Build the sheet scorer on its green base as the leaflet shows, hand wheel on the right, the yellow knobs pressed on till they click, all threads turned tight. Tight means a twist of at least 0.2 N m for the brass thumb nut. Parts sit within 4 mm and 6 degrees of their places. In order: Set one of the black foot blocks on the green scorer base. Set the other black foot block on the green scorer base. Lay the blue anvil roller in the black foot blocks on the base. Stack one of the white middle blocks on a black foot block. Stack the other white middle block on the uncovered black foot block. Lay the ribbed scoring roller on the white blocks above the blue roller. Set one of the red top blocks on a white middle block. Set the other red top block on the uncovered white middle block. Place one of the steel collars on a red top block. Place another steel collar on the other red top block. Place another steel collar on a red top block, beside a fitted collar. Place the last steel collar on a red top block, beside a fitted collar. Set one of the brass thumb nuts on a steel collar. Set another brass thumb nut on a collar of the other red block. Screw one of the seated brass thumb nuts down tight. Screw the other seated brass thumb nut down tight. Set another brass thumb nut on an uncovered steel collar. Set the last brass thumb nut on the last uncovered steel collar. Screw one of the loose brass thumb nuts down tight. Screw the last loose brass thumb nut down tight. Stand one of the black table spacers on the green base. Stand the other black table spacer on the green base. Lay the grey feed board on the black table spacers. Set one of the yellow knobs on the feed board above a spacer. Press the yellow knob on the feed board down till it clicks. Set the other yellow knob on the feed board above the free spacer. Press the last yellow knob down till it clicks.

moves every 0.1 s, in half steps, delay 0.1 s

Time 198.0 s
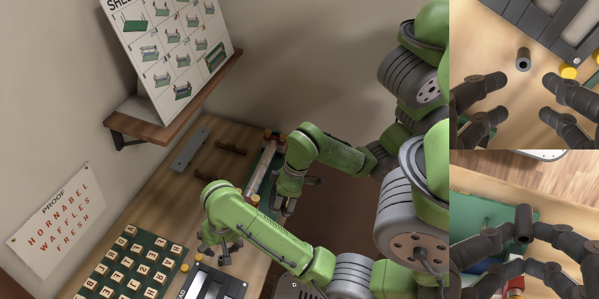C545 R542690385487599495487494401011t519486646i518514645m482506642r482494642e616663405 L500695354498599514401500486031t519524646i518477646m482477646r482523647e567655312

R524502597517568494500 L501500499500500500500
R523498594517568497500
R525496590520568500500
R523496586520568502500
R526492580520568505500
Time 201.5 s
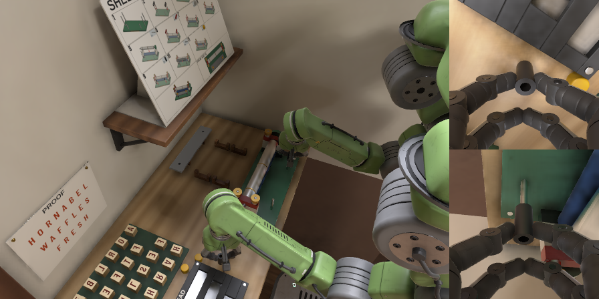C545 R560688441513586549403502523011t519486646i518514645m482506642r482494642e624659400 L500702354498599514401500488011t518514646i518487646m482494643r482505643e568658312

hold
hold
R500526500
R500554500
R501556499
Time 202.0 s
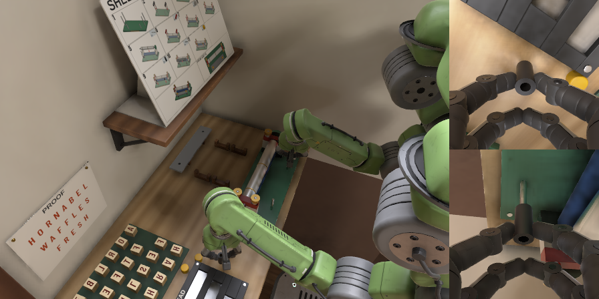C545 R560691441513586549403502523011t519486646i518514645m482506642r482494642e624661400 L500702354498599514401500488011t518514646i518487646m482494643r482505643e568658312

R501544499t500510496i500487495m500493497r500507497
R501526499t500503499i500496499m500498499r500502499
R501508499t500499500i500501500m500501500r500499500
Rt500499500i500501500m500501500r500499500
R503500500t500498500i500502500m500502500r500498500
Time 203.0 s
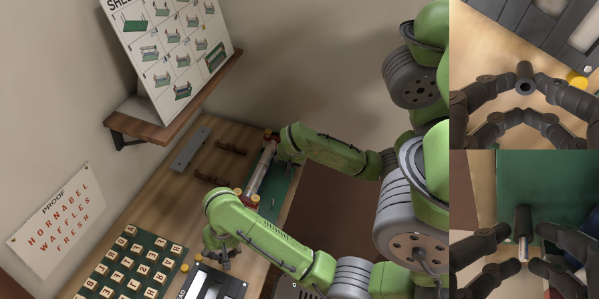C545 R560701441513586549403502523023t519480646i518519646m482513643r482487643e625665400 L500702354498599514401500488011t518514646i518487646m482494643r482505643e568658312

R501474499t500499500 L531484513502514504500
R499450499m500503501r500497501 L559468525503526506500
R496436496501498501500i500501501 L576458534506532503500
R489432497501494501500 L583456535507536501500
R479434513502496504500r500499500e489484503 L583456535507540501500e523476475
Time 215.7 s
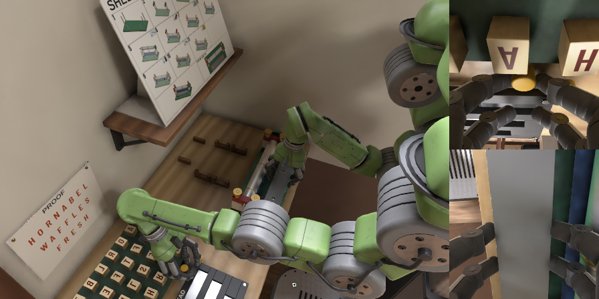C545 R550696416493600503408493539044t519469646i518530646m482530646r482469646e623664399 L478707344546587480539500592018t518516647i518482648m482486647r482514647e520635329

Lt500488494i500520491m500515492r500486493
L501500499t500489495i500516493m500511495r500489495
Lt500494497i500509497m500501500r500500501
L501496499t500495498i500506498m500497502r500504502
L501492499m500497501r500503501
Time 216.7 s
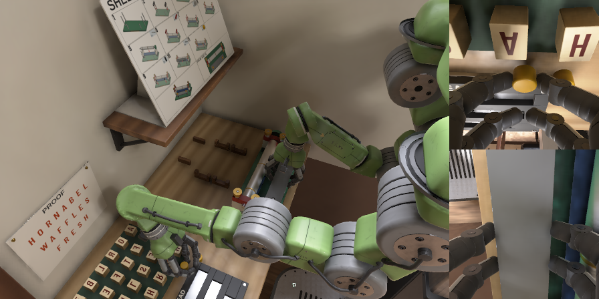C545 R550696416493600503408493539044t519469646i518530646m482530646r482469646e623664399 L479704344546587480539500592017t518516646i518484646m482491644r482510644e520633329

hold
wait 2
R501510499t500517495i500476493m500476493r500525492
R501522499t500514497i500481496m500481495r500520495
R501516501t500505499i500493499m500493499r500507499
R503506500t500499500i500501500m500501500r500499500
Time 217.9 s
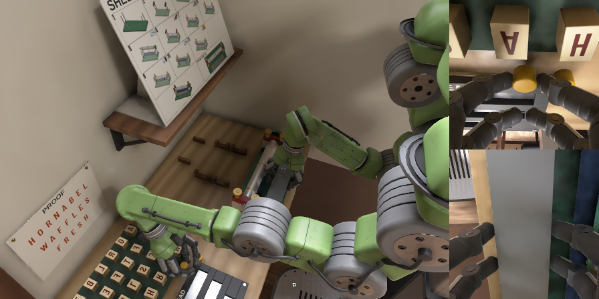C545 R550700416493600503408493539050t519467646i518532647m482532646r482467647e624665398 L479704344546587480539500592017t518516646i518484646m482491644r482510644e520633329

Ri500502500m500502500e504494498
R500494500 L504498501
R500472500 L516488507502492513500
R499446501501500501500 L531476511505484524500
R489432512503498506500m500502500 L557476513511478527500i500508498m500501500
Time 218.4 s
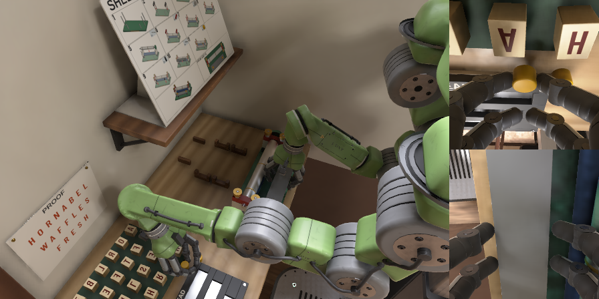C545 R549697416493600503408493539051t519466646i518533647m482533646r482466647e624664399 L479704344543588482537501593017t518516646i518484646m482491644r482510644e524634328

R472432523503496508500 L574482515516478524500t500493498i500509497m500502499r500498499
R449444537504498510500r500499500 L588486518522478518500t500492497i500511496m500504498r500496498
R429460546504500510500t500499500 L597490520524480512500t500491497i500513495m500505498r500495498
R419482550503500503500 L600492520523482508500t500490496i500515494m500506498r500494498
R421496551500502494500 L601490522521482504500t500489495i500517493m500507497r500493497
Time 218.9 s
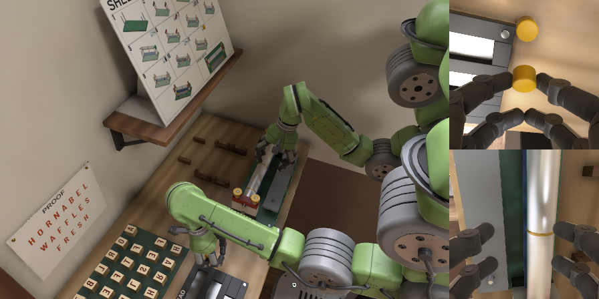C545 R538682424486599505409485538052t519466646i518534647m482535646r482466647e611657401 L499699350524597503518492598016t518516646i518484646m482494642r482508643e554643317

R440500548497504492500 L600484526518484501500r500494497
R461498541494502492500 L600480532516484498500t500487495i500518493m500508497r500492497
R484498523 L596478539513484493500
R497498506500500500500 L590476547510484490500
L579474559505484486500
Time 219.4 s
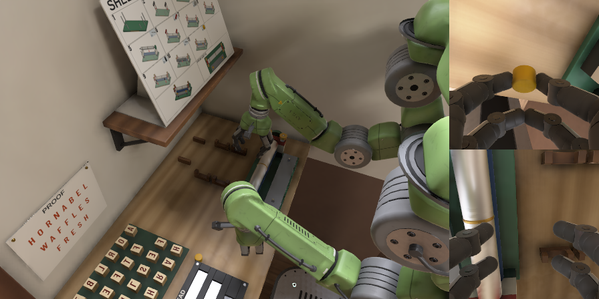C545 R524681435493600502408493539053t519465646i518534647m482535646r482465647e593652408 L525694360520596522503477597015t518515646i518484646m482495643r482507643e577649306

L570474569501484482500
L554476582497484477500
L540478591492482476500
L528488596485482472500
L516500593480484472500
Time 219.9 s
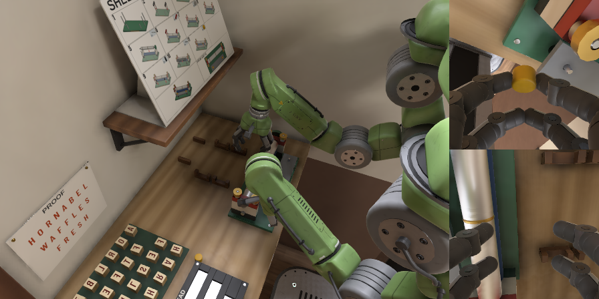C545 R524681434493600503408492539053t519465646i518534647m482535646r482465647e593652408 L542686380531592525484479597015t518515646i518484646m482495643r482507643e571652309

L507510571478486476500
L502520541480490484500
L500514517488494492500
L500504503
Lt500490496i499515495m500505498r500495498
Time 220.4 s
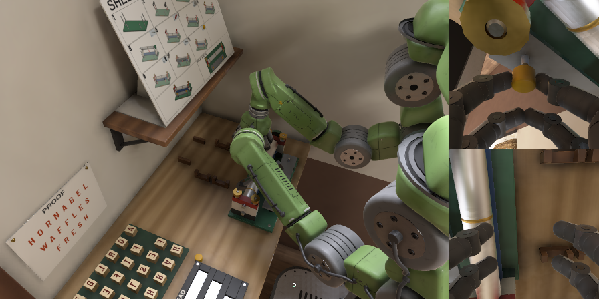C545 R524681435493600503408492539053t519465646i518534647m482535646r482465647e593652408 L544689396545588513472501596015t518515646i518484646m482495643r482507643e559650326

L500498497500500500500t500494498i499510497m500499500r500501500
Lt500495499i499508498m500498501r500502501
L500500500
hold
hold
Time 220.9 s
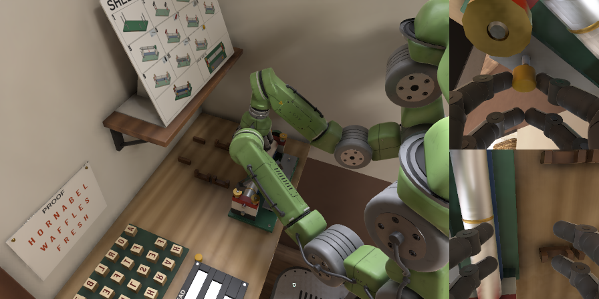C545 R524681435493600503408492539053t519465646i518534647m482535646r482465647e593652408 L544689395545588513471501596017t518516647i518483646m482493644r482508644e559650326

L501500499
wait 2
L499504499501500499500
L496506499503500497500
L499506499503500497500
L501506499
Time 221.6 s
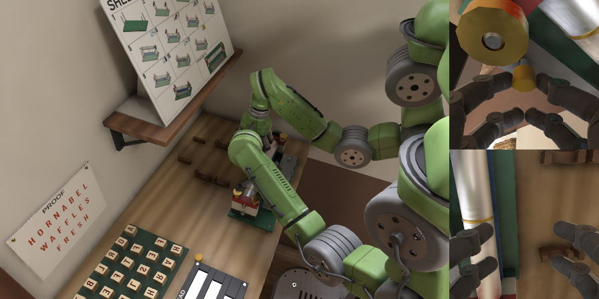C545 R524681435493600503408492539053t519465646i518534647m482535646r482465647e593652408 L543690395546588514471500596017t518516647i518483646m482493644r482509644e558651326

L501508499
L503508497
hold
Lt500492497i499510497m500501499r500498499
Lt500491496i499512496m500503498r500497498
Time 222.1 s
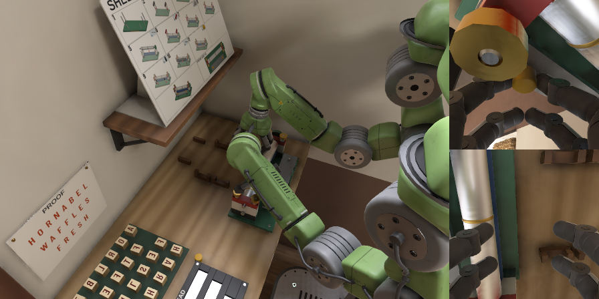C545 R524681435493600503408492539053t519465646i518534647m482535646r482465647e593652408 L543692395547587514472500596016t518516647i518484646m482493644r482509644e559652326

Lt500490496i499514495m500505498r500495498
L501504499t500488495i499516494m500507497r500493497
L501510499t501487495i499518493m500508497r500492497
L503514497t500490496i499514495m500506497r500494497
L503514497t500497499i500505499m500502499r500498499
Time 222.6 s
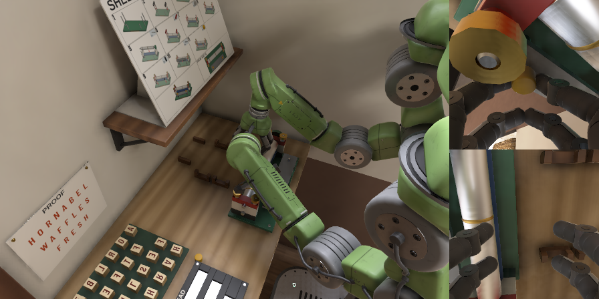C545 R524681435493600503408492539053t519465646i518534647m482535646r482465647e593652408 L543692396547587514471500596015t518515646i518484646m482495643r482507643e558652326

Lt500501500i500499500m500499500r500501500
Lt500502500i500499500m500498500r500502500
L500502497t500502500i500498500m500497500r500502500
Lt500502500i500497500m500497500r500503500
Lt500506500i500493500m500491501r500508501
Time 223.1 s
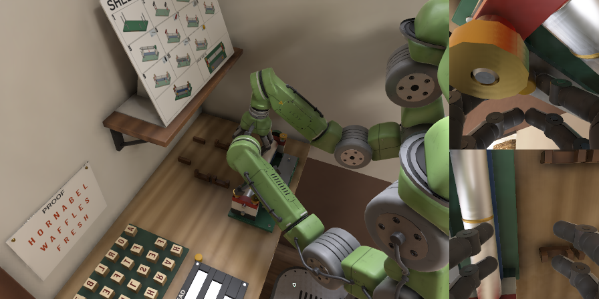C545 R524681435493600503408492539053t519465646i518534647m482535646r482465647e593652408 L543694395547587514471500596019t518517646i518483646m482493643r482509643e559653326

Lt500508500i500491500m500488502r500511502
Lt501508500i500491501m500488503r500511503
L501496499t501506500i500492501m500491502r500508502
L501478499
L503462500t500499501i500500501m500501501r500499501
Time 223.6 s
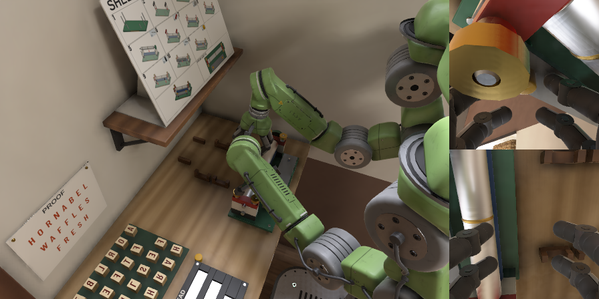C545 R524681435493600503408492539053t519465646i518534647m482535646r482465647e593652408 L543694395547587514471500596035t519526646i518474646m482480646r482521646e559653325

L503472500499500504500t500491500i500509500m500508501r500492501
L504490498497500509500t500489500i500512500m500510501r500490501
L506500497496500513500t500488500i500513500m500505500r500495500
L504500498496500516500t500495500i500505500m500506500r500494500
L506500500495500517500t500495500i500506500m500506500r500494500
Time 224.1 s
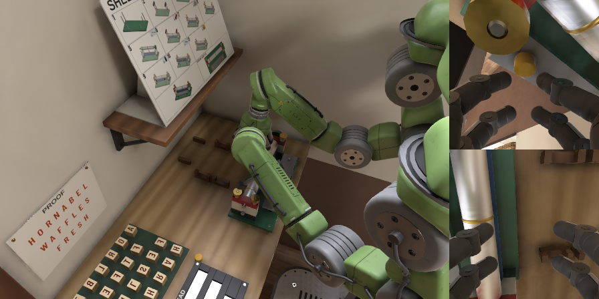C545 R524681435493600503408492539053t519465646i518534647m482535646r482465647e593652408 L543689395542590513471500596019t519517647i518482647m482486647r482514647e560650325

L506502500495500517500t500495500i500506500m500505500r500494500
L506500500496500516500m500506500r500494500
L504500498497500511500t500495500i500506500m500506500r500494500
L504500498497500509500t500495500i500506500
L504500498499500507500t500495500i500506499r500497499
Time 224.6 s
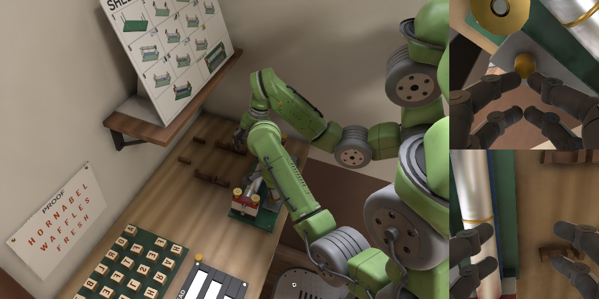C545 R524681435493600503408492539053t519465646i518534647m482535646r482465647e593652408 L544689395528596508471500596003t519509647i518490647m482492647r482507647e562650325

L501506499499500504500t500495498i500508497m500509496r500490496
L501512499t500483490i500525485m500527484r500473484
L501516499t500488494i500519491m500520490r500480490
L503520497t500487493i500520489m500522488r500479488
L501528496t500475484i500537474m500539471r500462471
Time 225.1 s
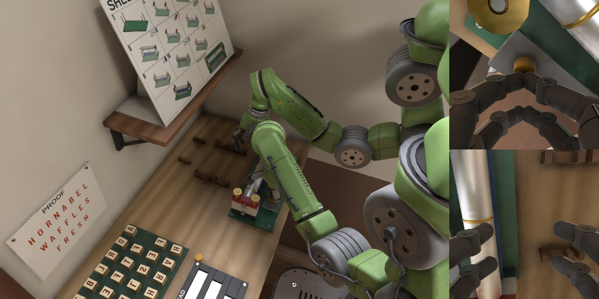C545 R524681435493600503408492539053t519465646i518534647m482535646r482465647e593652408 L544691396525597508471500596000t519505646i518494646m482495647r482505647e562651325

L503532497t500465473i500548457m500549453r500451453
L501534496
L501530496i500547458
L503518494m500548454r500452454
L501504496
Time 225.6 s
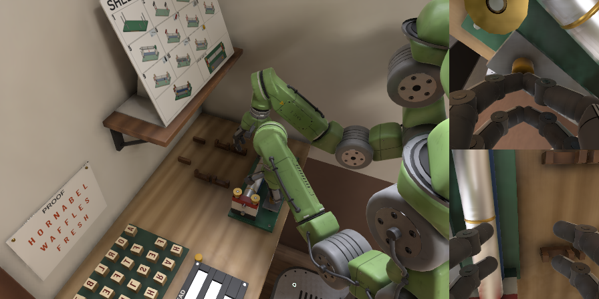C545 R524681434493600503408492539053t519465646i518534647m482535646r482465647e593652408 L544691396523597508471499596000t519503644i518494645m482496646r482504646e562652325

L501492496
L501482496
L501482496
hold
hold
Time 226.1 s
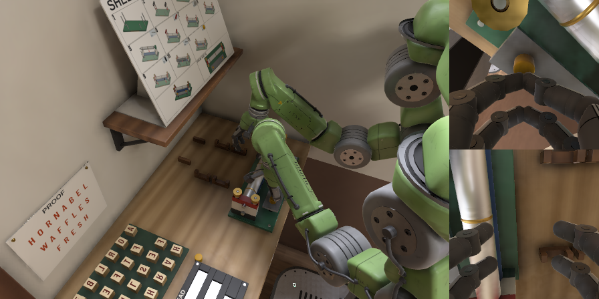C545 R524681435493600503408493539053t519465646i518534647m482535646r482465647e593652408 L544689396525597507471500596000t519503644i518495645m482496646r482504646e562650325

hold
R506492531504494507500e507500501 L490472493507490504500t499469477i500546461m500546458r500454458
R513484562507486515500e514500505 L476444482514478505500t499472481i500542467m500543464r500457464e511488469
R517478580509482520500e516498507 L455444469516464507500t500483488i500530479m500531477r500469477e513492460
R519478587512482520500e513502510 L435458455516456507500t500505498i500503496m500502494r500498494
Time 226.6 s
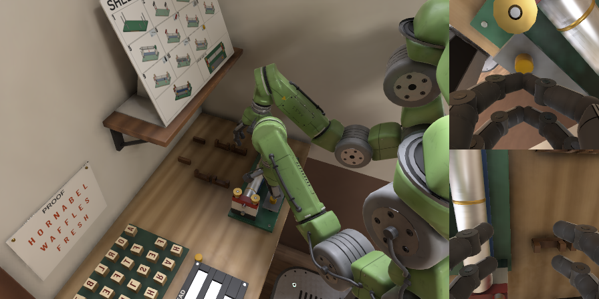C545 R525680442487599504407486534053t519465646i518534647m482535646r482465647e595652408 L541683394522596514464494593000t518503644i518494645m482496646r482504646e563649322

R521478591513482521500 L421480447513452504500t500522502i500481502m500480500r500520500
R523480594516480521500 L412500444507452501500t500522502i500477503m500477501r500523501
R525486593516482518500 L411516446501456499500
R526490588515484517500 L412530444498458496500i500489501m500489501r500511501
R522490573513486515500 L417538443500460494500t500501500
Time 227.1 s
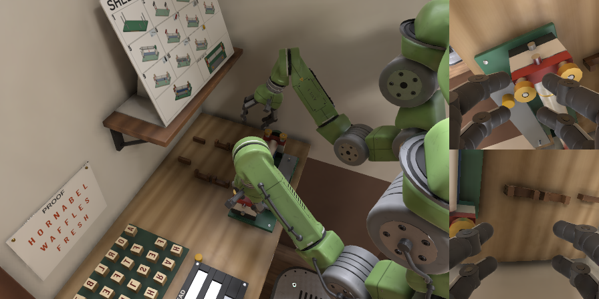C545 R529674467467594511407466515053t519465646i518534647m482535646r482465647e596654412 L520679380509595531428485568033t518525646i518477647m482476646r482524646e565652314

R517492552510490510500 L419540440500460494500i500499499m500499500r500501500
R509494525507494504500 L421544438498460493500m500501500r500499500
R503496506 L424548438500460492500i500501500
R501498499 L425548440503458489500
L429546441503458489500t500499500
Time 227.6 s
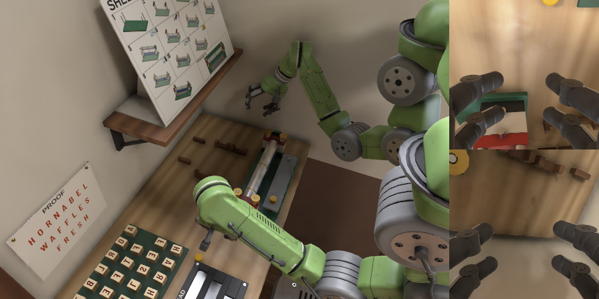C545 R532673480458590514410457504053t519465646i518534647m482535646r482465647e596655416 L498690364505594534407491536037t519527646i518473646m482473646r482527647e561658314

L445542453503462489500i500501500m500501500r500499500
L464534468501468490500
L483518483501482496500
L496506493500494500500
L501500499
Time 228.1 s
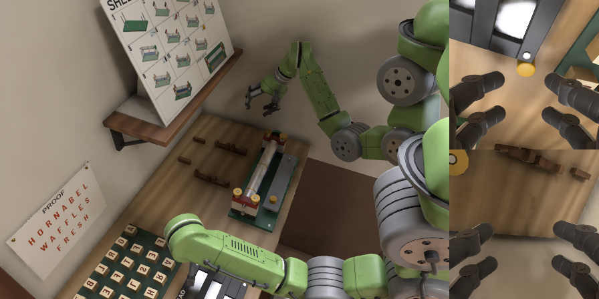C545 R532673480459590515410458504053t519465646i518534647m482535646r482465647e596655416 L485700353503592538400501506036t519526646i518474647m482474646r482526646e556661314

hold
hold
hold
hold
R500500497
hold
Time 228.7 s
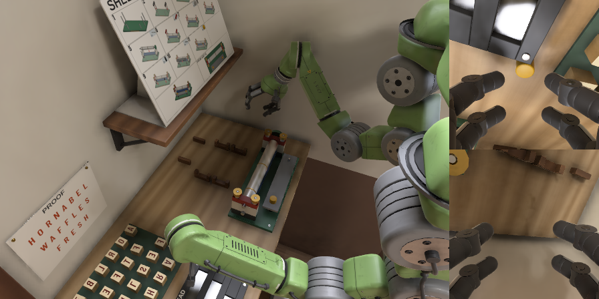C545 R532673480459590515410458504053t519465646i518534647m482535646r482465647e596655416 L485700353502593537400500506036t519526646i518474647m482474646r482526646e556661314

hold
hold
L502510504
L500520508500498500500
L502524510
L503526508
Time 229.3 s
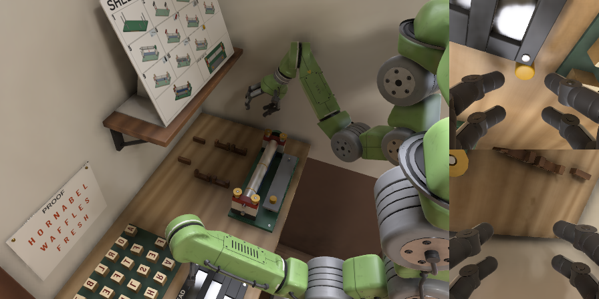C545 R532673479459590515410458504053t519465646i518534647m482535646r482465647e596656416 L485702354502593537400500506036t519526646i518474647m482474646r482526646e556662314

R501498499 L503524508
L502518507t500498500i500503500m500502500r500497500
L502512504t500492500i500509500m500508500r500492500
L501506501t500489500i500512500m500511500r500488500
L503502500t500489500i500512500m500512500r500488500
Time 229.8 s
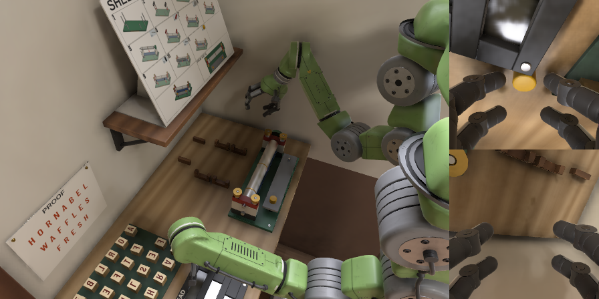C545 R532673479459590515410458504053t519465646i518534647m482535646r482465647e596655416 L485708356502593537400500505031t519523646i518477647m482476646r482523647e557663314

Lt500498500i500505499m500504499r500496499
L501502499t500495498i500511496m500508497r500492497
Lt500490495i500517492m500512494r500488494
Lt500488495i500517493m500513494r500487494
Lt500490497i500513496m500506498r500494498
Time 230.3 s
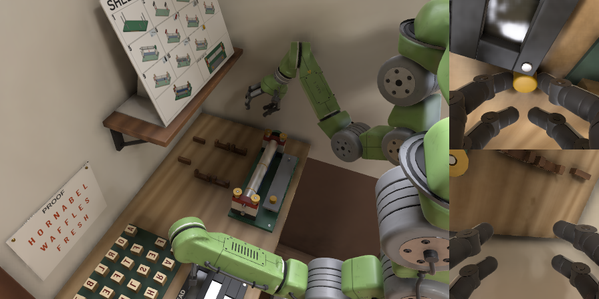C545 R532673479459590515410458504053t519465646i518534647m482535646r482465647e596655416 L485708357502593537400500505016t518517646i518485646m482490644r482510644e557664314

L501498499t500494498i500508498m500498501r500502501
L501494499t500493498i500509497m500499501r500501501
L501484499t500494498i500508498m500499501r500501501
L501478499i500509497
L501484499
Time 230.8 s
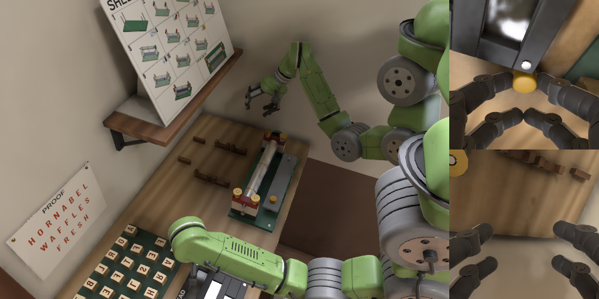C545 R532673479459590515410458504053t519465646i518534647m482535646r482465647e596655416 L485707357502593537400500505016t518516646i518484647m482492643r482508644e557663314

Le503492500
hold
hold
L526474522499510504500
L552448544497518506500
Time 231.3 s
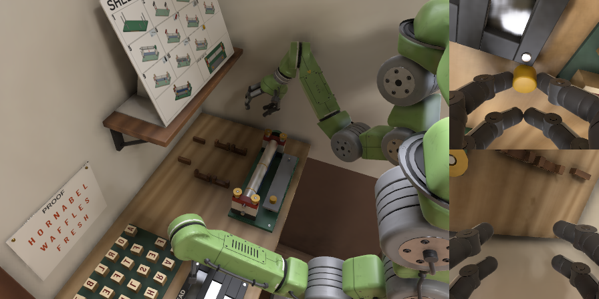C545 R532673479459590515410458504053t519465646i518534647m482535646r482465647e596655416 L485705357502593537400500505016t518516646i518484647m482492644r482508644e557662314

L565436554497522506500t500493498i500510497
L566434555499524504500t500492497i500512496m500503499r500497499
L568436556499526501500t500491497i500514495m500504498r500495498
L566438558500528500500t500489496i500515494m500506497r500494497
L569442561500528500500t500488495i500517493m500507496r500493496
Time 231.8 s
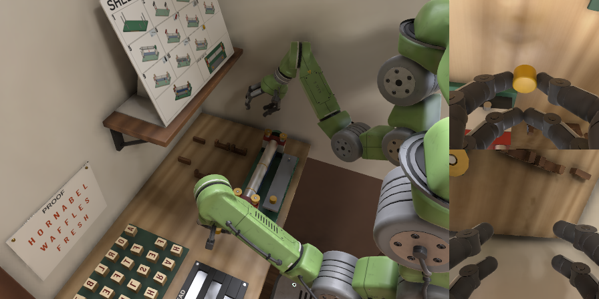C545 R532673479459590515410458504053t519465646i518534647m482535646r482465647e596655416 L501689371505594534403496525016t518516646i518484647m482493644r482507644e561658315

L571448562500530500500t500487494i500519492m500508496r500492496
L574458568501534499500
L575468572501536499500
L575480575500536500500t500488495
L574492576501538501500
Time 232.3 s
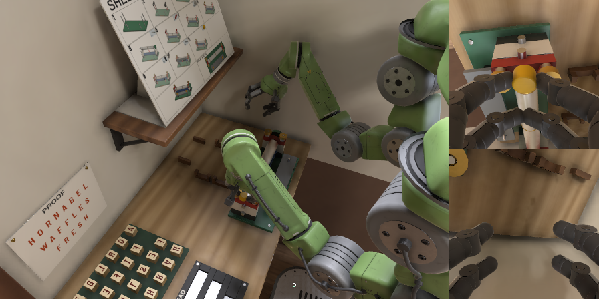C545 R532673479459590515410458504053t519465646i518534647m482535646r482465647e596655416 L520676390514594531415495553015t518515646i518484647m482494643r482506643e559652321

L573502577501538501500
L571510579499536501500
R501498499 L571518579499534501500
L571522579500534500500
L570524578499534499500e500488564
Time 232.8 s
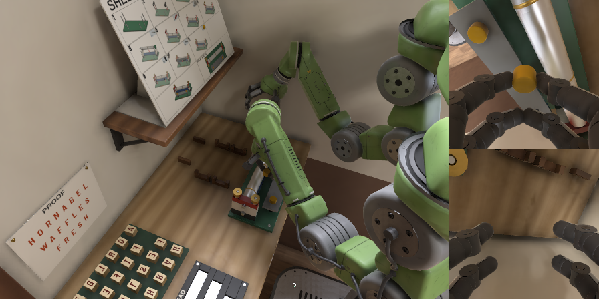C545 R532673480459590515409458504053t519465646i518534647m482535646r482465647e596655416 L539678412522595523438495579015t518515646i518484647m482494643r482506643e558650335

L567526578497532497500
L567530578498530496500
L565532573500528494500
L552530558501522493500
L536528540503514491500
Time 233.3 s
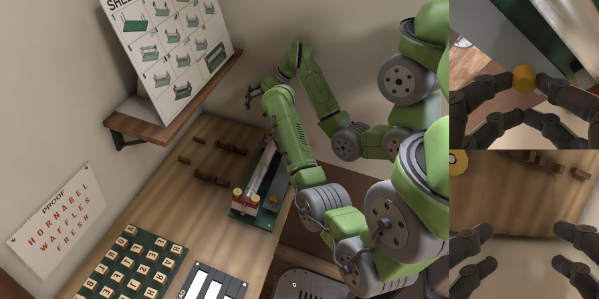C545 R532673480459590515410458504053t519465646i518534647m482535646r482465647e596655416 L558686433530595511465500594015t518515646i518484647m482494643r482506643e558646354

L517516519
L503504503503502497500
Lt500490496i500516494m500505498r500495498
L500500497t500494498i500510496m500500501r500501500
L501500499501498501500t500495498i500508497m500498501r500502501
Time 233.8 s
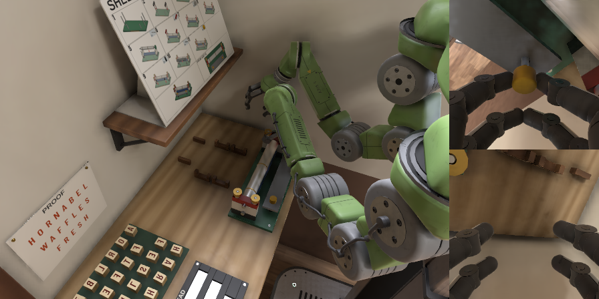C545 R532673480459590515410458504053t519465646i518534647m482535646r482465647e596655416 L563689439535593510472501596015t518515646i518484647m482494643r482506643e558646359

L500504500502500504500
L499508499500500506500
L500506497
L501504496
L500504497501500501500
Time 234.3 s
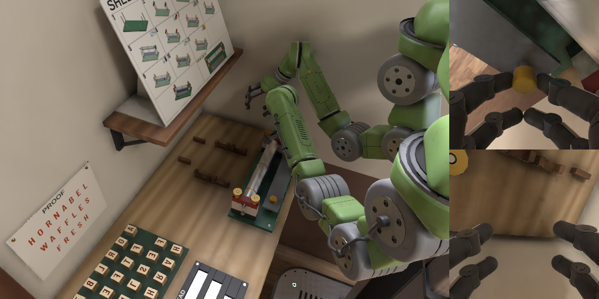C545 R532673480459590514410458504053t519465646i518534647m482535646r482465647e596655416 L563691439532594510471500596016t518516646i518484647m482492644r482508644e559646359

L500506497
L500506497
L501506499
hold
L501504496t500493497i500511496m500502499r500498499
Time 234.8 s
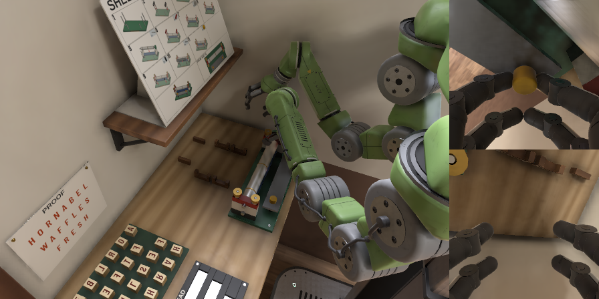C545 R532673480459590514410458504053t519465646i518534647m482535646r482465647e596655416 L562692439532594510471499596016t518516646i518484646m482492644r482508644e559647359

Lt500492498i500513496m500504499r500497499
Lt500490497i500514495m500505498r500495498
R499498499 L501500499t500488496i500516494m500507497r500493497
R490498502504500507500 L501490499t500487495i500518493m500508496r500491496
R479500508509502517500 L501480496r500492496
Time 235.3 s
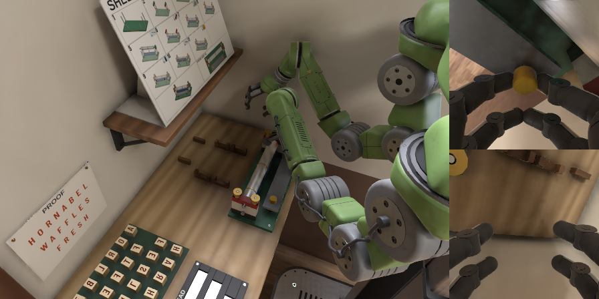C545 R532673480459590514410458504053t519465646i518534647m482535646r482465647e596655416 L562692439531594510471499596015t518516646i518485646m482493643r482506643e559647359

R472500512513502521500 L503484497499500501500t500491497i500513496m500502499r500498499
R471500511515502522500 L503498497t500495498i500508498m500498501r500502501
R475498509513500521500 L503502497499500501500
R482498505510500515500e505522491
R492498500506500508500 Le499496504
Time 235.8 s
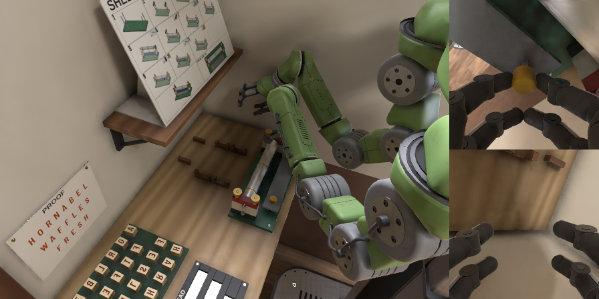C545 R524673483444579523418442500053t519465646i518534647m482535646r482465647e598661413 L563691439531595509471500596016t518516646i518484647m482492644r482507644e559646359

R499498499
hold
hold
hold
hold
L500498497
